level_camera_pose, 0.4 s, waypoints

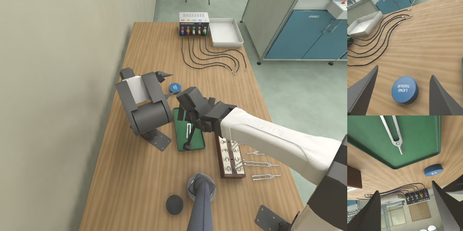R 78 541 328, 1 67 74, -99 -8 9, 75. L -5 514 482, 77 35 53, 24 61 -76, 75. Camera 630, 0 85 52, 100 0 0
R519635332501567574401492509075 L499629370577535553524561424075

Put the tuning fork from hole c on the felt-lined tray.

R521631330500566575401490509075
